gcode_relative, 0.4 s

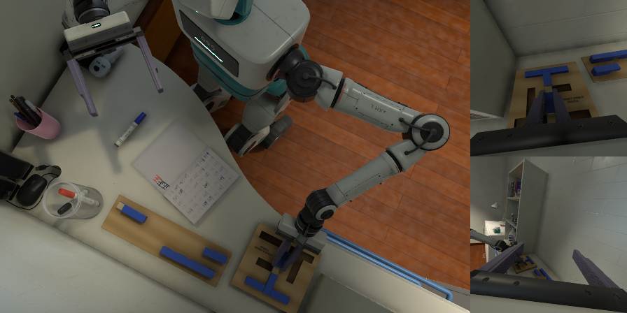R 396 22 433, 39 92 -9, 92 -39 7, 128. L 412 536 39, 67 21 -71, 30 -95 0, 21. Base. Camera 429 350 1104, -14 -12 -98, -69 72 1

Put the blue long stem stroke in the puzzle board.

T2 G91 G1 X0.0 Y0.0 Z-1.8 A0.0 B0.0 C0.0 S35.6
